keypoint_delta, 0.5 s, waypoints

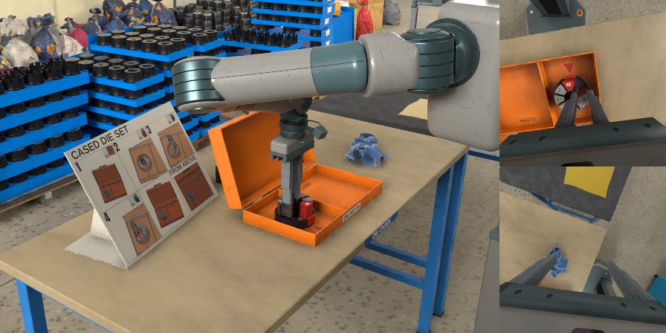R 589 430 1950, 0 100 0, 90 0 -44, 128. L 106 697 1395, 0 100 0, -60 0 -80, 27. Base. Camera 1589, 0 40 92, 100 0 0

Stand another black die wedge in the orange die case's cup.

R500500500 L500529500494499493506499509 B500500500
